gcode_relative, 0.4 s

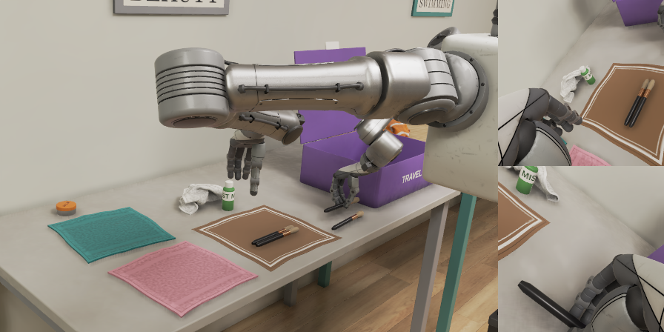R 551 -280 40, 1 0 -100, 100 2 1, 10, tips 17 39 133, 24 66 135, 6 66 135, -11 65 132. L 482 218 233, -5 2 -100, -87 48 5, 104, tips 9 10 133, 25 -112 135, 7 -113 135, -11 -113 131. Base. Camera -357 1099 667, 66 -69 -31, -71 -71 7

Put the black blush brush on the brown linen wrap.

T1 G91 G1 X-4.4 Y69.0 Z17.4 A-0.2 B-4.8 C-0.8 S0.0
